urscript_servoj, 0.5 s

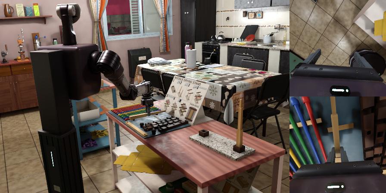R joints 41 -6 -9 44 -9 -84 57, 635 -114 50, 1 -1 -100, -60 -80 0, 15. L joints -2 -3 39 104 -5 -92 -35, 386 463 65, 13 8 -99, 0 -100 -8, 110. Torso joints 742. Base. Camera -1013 -1063 725, 83 49 -27, 49 -87 -5
servoj([0.7205, -0.1056, -0.1561, 0.7600, -0.1589, -1.4718, 0.9922]) # right
rq_move(220) # right
servoj([-0.0294, -0.0483, 0.6831, 1.8209, -0.0821, -1.6131, -0.6044]) # left
rq_move(0) # left
set_torso([0.742])
set_base([0.000, 0.000, 0.0000])

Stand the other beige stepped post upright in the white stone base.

servoj([0.5741, -0.0149, -0.1671, 1.1321, -0.1809, -1.5586, 0.9902]) # right
rq_move(255) # right
set_base([0.000, 0.000, -0.0003])
